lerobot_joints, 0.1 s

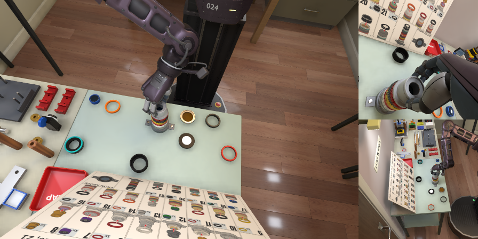R joints 115 31 -133 133 57 -81 140, 427 -136 125, 0 0 -100, 83 -55 0, 34, tips 10 15 105, 22 61 105, 5 61 105, -8 36 47, -19 35 43. Torso joints 668. Base. Camera 712 -69 621, -46 0 -89, -16 98 8
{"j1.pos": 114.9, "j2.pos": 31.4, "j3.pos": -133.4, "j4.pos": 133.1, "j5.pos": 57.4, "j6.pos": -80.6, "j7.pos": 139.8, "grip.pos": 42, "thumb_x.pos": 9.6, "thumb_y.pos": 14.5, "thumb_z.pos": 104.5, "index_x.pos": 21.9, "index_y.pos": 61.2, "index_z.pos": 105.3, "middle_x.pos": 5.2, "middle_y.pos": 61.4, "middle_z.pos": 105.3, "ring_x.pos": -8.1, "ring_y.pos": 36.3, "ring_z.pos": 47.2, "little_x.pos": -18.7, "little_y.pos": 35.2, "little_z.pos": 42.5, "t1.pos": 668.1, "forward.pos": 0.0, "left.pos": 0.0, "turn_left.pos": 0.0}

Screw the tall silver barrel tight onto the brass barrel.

{"j1.pos": 116.9, "j2.pos": 29.9, "j3.pos": -135.2, "j4.pos": 133.1, "j5.pos": 58.6, "j6.pos": -79.0, "j7.pos": 141.2, "grip.pos": 44, "thumb_x.pos": 9.6, "thumb_y.pos": 12.5, "thumb_z.pos": 104.5, "index_x.pos": 21.8, "index_y.pos": 63.2, "index_z.pos": 105.3, "middle_x.pos": 5.2, "middle_y.pos": 63.4, "middle_z.pos": 105.3, "ring_x.pos": -8.1, "ring_y.pos": 36.4, "ring_z.pos": 47.2, "little_x.pos": -18.0, "little_y.pos": 34.9, "little_z.pos": 42.9, "t1.pos": 668.3, "forward.pos": 0.0, "left.pos": 0.0, "turn_left.pos": 0.0}
